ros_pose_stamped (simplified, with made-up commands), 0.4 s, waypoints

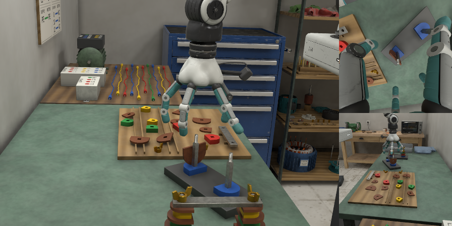R 517 184 148, 0 -1 -100, 93 36 0, 130, tips 0 -73 147, 110 -36 131, 43 59 147, -43 59 147, -113 -36 129. Base. Camera 671 1071 451, -9 -95 -31, -100 9 4
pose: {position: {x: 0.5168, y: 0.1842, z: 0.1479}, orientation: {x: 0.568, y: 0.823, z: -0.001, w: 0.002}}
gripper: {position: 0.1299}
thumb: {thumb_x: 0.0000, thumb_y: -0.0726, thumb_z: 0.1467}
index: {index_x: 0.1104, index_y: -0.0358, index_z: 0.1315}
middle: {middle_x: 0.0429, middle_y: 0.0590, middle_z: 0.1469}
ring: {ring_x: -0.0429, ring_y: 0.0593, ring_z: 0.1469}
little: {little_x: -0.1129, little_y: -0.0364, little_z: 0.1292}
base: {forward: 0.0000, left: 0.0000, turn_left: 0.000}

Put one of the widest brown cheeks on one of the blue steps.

pose: {position: {x: 0.5129, y: 0.1808, z: 0.1478}, orientation: {x: 0.762, y: 0.648, z: -0.001, w: 0.002}}
gripper: {position: 0.1015}
thumb: {thumb_x: 0.0000, thumb_y: -0.0628, thumb_z: 0.1466}
index: {index_x: 0.1128, index_y: -0.0367, index_z: 0.1287}
middle: {middle_x: 0.0321, middle_y: 0.0448, middle_z: 0.1469}
ring: {ring_x: -0.0322, ring_y: 0.0447, ring_z: 0.1468}
little: {little_x: -0.1128, little_y: -0.0363, little_z: 0.1293}
base: {forward: -0.0001, left: 0.0001, turn_left: 0.001}
